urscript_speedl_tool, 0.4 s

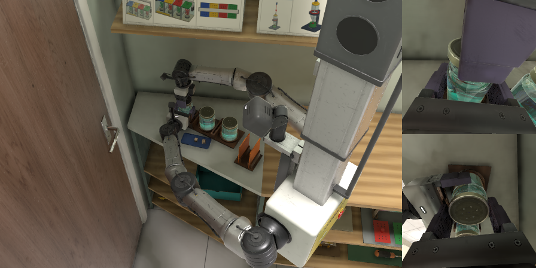R -115 1422 1286, 0 100 0, 33 0 94, 64. L -116 1479 1282, 38 8 92, 92 0 -38, 68. Base. Camera 1540, -2 79 61, 100 3 0

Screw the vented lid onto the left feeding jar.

speedl(in_tool([-0.001, 0.000, 0.020, 0.00, 0.00, 0.54]), a=5) # right
rq_move(108) # right
speedl(in_tool([0.000, 0.000, 0.000, 0.00, -0.01, 0.00]), a=5) # left
rq_move(95) # left
set_base([0.000, 0.000, 0.000])
